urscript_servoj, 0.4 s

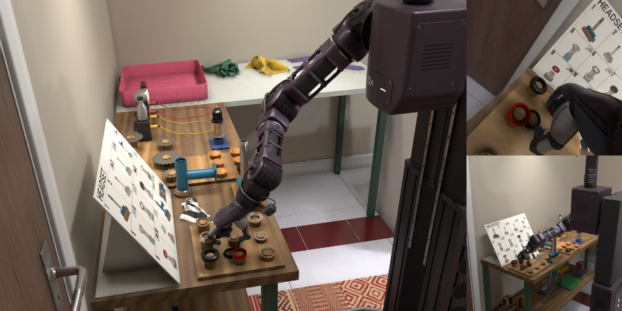R joints 43 17 -85 86 9 -71 84, 475 13 841, -2 0 -100, 100 -4 -2, 27, tips 13 12 90, 13 67 92, 6 37 62, -8 34 55, -18 33 50. Torso joints 798. Base. Camera 611 913 1557, -15 -88 -46, -98 19 -4
servoj([0.7540, 0.3003, -1.4760, 1.4999, 0.1584, -1.2433, 1.4586])
rq_move(170)
set_thumb([0.013, 0.012, 0.090])
set_index([0.013, 0.067, 0.092])
set_middle([0.006, 0.037, 0.062])
set_ring([-0.008, 0.034, 0.055])
set_little([-0.018, 0.033, 0.050])
set_torso([0.798])
set_base([0.000, 0.000, 0.0000])

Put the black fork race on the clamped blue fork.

servoj([0.7390, 0.2729, -1.5078, 1.4147, 0.1357, -1.1796, 1.4891])
set_index([0.013, 0.066, 0.092])
set_little([-0.017, 0.033, 0.050])
